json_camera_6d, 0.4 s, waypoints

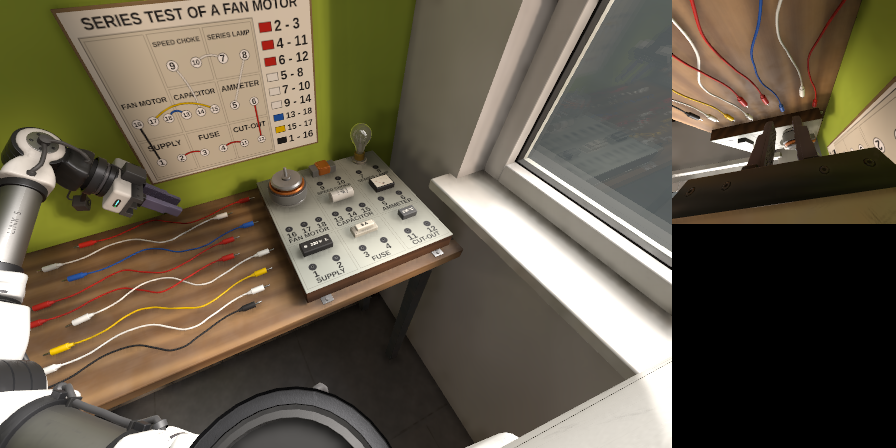R -347 -40 649, 59 32 74, -42 -67 62, 24. Base. Camera 566, 0 -68 -74
{"arm": {"position": [-0.347, -0.040, 0.649], "rotation": [-0.691, 0.674, 0.261, -0.416, -0.666, 0.619], "gripper": 0.024}, "base": [0.000, 0.000, 0.000]}

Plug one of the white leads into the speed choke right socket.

{"arm": {"position": [-0.337, -0.047, 0.722], "rotation": [-0.709, 0.668, 0.228, -0.426, -0.663, 0.615], "gripper": 0.024}, "base": [0.000, 0.000, 0.000]}
